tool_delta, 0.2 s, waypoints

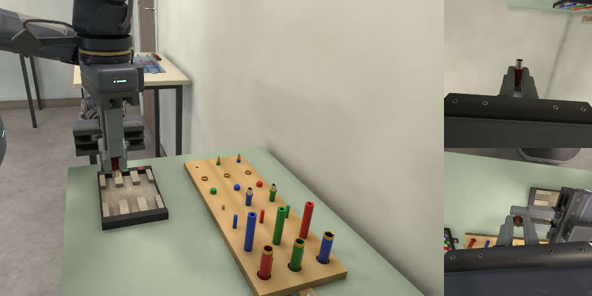R -144 212 438, 0 100 0, -53 0 85, 15. L -143 238 436, 36 0 -93, 93 0 36, 10. Base. Camera 374, 3 43 90, 100 -6 0

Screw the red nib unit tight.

R500500500500500500494 L500500500500500500490 B500500500
